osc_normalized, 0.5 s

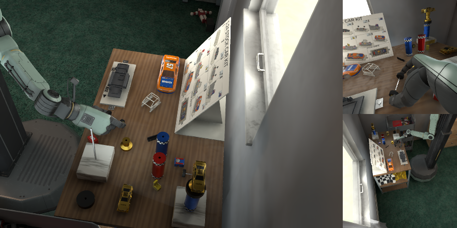R 488 -64 807, 31 62 -72, 89 -45 0, 49, tips 19 8 149, 19 99 150, 8 52 77, -14 50 68. Camera 760 -844 1850, -5 63 -77, 98 18 9

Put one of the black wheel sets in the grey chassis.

[-0.094, 0.347, 0.304, 0.095, -0.027, 0.317, 0.40, 0.000, 0.000, 0.000, 0.000, 0.000, 0.000, 0.000, 0.011, -0.004, 0.000, 0.000, 0.000]
